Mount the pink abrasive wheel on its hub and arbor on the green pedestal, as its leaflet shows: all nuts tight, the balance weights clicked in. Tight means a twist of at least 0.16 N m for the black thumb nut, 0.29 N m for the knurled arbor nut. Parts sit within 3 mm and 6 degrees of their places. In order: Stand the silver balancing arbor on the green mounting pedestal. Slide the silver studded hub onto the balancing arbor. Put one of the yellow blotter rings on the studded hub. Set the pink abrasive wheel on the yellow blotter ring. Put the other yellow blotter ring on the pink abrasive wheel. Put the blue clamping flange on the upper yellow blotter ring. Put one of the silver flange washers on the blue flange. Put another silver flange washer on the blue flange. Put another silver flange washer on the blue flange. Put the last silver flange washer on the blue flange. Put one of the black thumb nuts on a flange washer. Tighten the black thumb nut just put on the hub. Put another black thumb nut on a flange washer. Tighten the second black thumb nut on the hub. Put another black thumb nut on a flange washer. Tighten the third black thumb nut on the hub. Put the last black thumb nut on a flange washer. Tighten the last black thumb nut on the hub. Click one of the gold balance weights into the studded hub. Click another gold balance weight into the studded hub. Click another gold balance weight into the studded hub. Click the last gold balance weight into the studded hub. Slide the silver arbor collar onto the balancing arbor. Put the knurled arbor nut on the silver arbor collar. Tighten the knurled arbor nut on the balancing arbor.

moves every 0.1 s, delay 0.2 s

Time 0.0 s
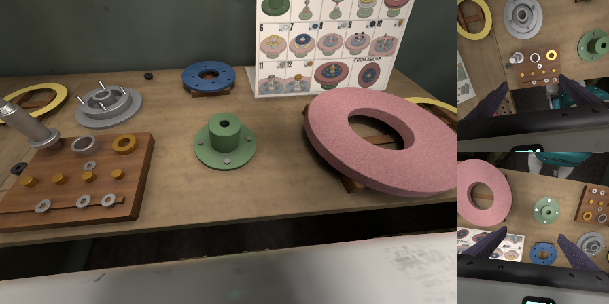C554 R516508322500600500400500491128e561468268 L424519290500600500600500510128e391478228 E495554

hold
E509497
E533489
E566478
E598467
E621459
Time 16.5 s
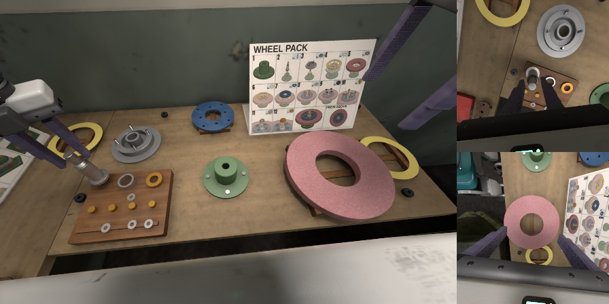C554 R573550312500600500506500600128e624501260 L408585303500600500582500557040e369517240 E495554

hold
hold
hold
hold
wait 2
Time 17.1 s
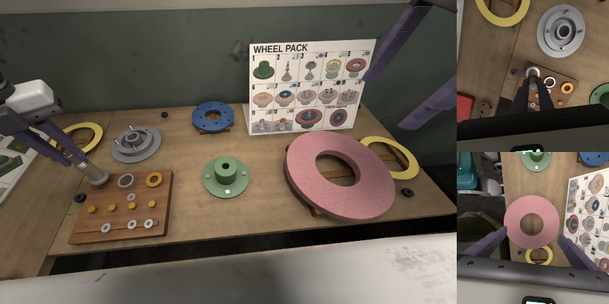C554 R573550312500600500506500600128e624501260 L408585303500600500582500558019e369517240 E495554

hold
L500488500
L502476500
L512465502
L524460503
L539465504e516474518
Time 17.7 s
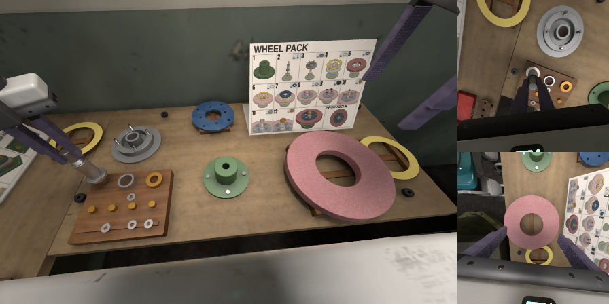C554 R573550312500600500506500600128e624501260 L409581303500600499582501557019e369516240 E495554

L548476504e521472523
L552483504e524473526
L553485505e527475527
L553487505e531477527
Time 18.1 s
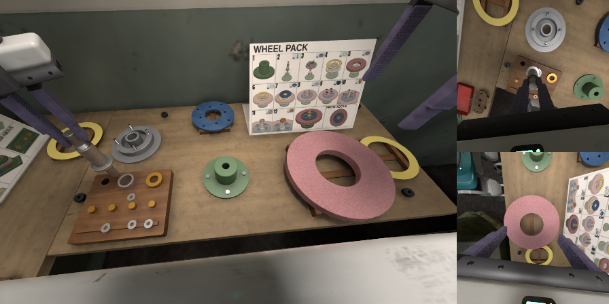C554 R573549312500600500506500600128e624501260 L424567304500600499582501557019e376505248 E495554

L554488505e534479527
L554490505e536481526
L554492505e539483525
L554494504e541486524
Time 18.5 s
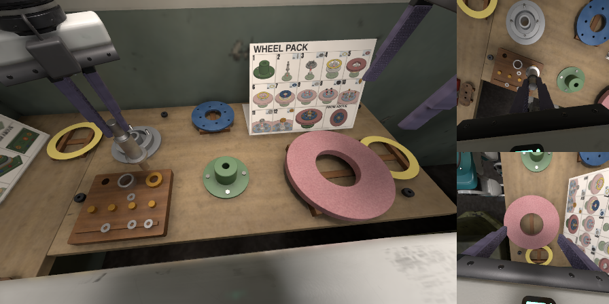C554 R573549312500600500506500600128e624501260 L448562306499600499582501557019e390495260 E495554

L554495504e543489522
L554497505500499500500e544492520
L552499505e545495518
L549501504e542498515
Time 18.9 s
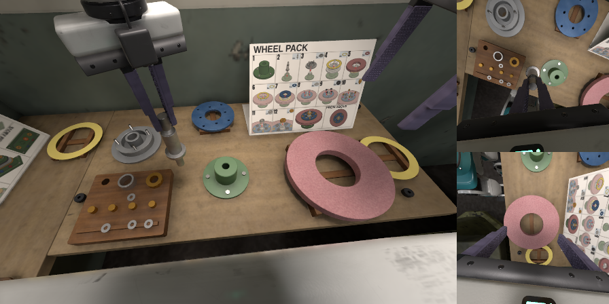C554 R573550312500600500506500600128e624501260 L472560308499600499582501557019e408488271 E495554

L544504504e538501513
L532508503e527503509
L519510502e516504506
L507505501e506502503
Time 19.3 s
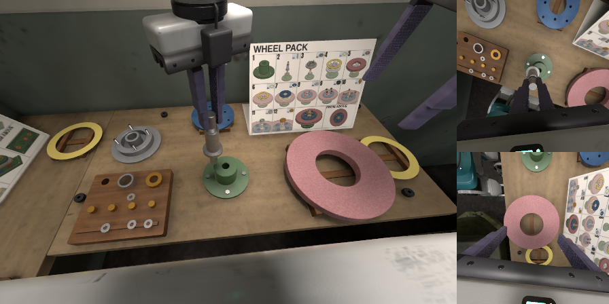C554 R573549312500600500506500600128e624501260 L494562310499600499581502558019e428488279 E495554

Le501500500
hold
hold
L499500500500500499500
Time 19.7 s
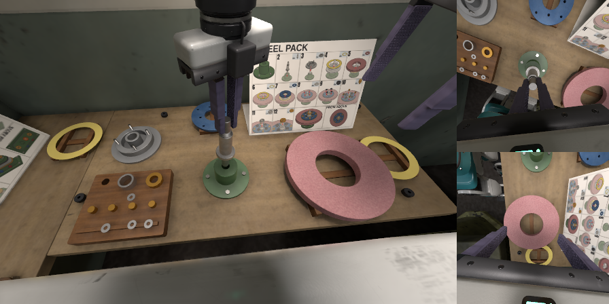C554 R573549312500600500506500600128e624501260 L500565311499600499581501558019e432489281 E495554

L499504500
L499507499
L499507499
L500504500
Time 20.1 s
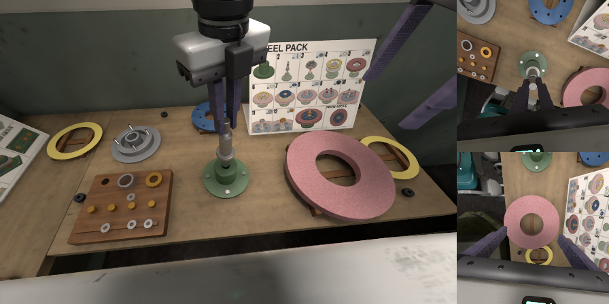C554 R573549312500600500506500600128e624501260 L499566311500600499581500558019e431489281 E495554

hold
hold
hold
L499506500
